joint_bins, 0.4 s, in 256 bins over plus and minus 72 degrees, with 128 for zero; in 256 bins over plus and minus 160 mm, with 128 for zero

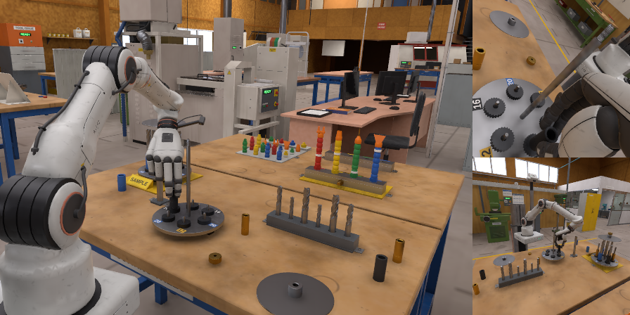R joints -9 45 69 -57 131 118, 603 33 102, -3 -1 -100, -91 -42 3, 17, tips 22 46 177, 34 85 178, 9 85 178, -15 61 79, -31 59 72. Torso joints 496. Base. Camera -402 -498 539, 91 30 -28, 32 -95 3

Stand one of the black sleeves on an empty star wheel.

128 128 128 129 127 129 5 128 128 128 128 128 128 128 128 128 128 128 128 128 128 128 128 128 128 128
